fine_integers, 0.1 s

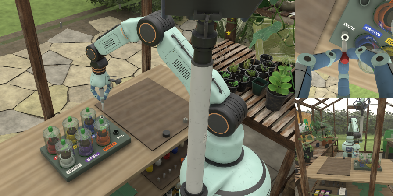R 575 107 183, 0 0 -100, 2 100 0, 9, tips 0 -12 145, 12 6 146, -10 5 146. Base. Camera -423 753 1076, 58 -55 -60, -68 -73 1
57483,10699,18303,-280,-31373,-1,907,0,-1194,14540,1233,646,14571,-1045,535,14563,0,0,0

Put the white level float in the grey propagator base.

58090,11485,18343,-16,-31356,11,0,0,-625,14248,266,174,14104,-191,86,14080,-3,0,-1
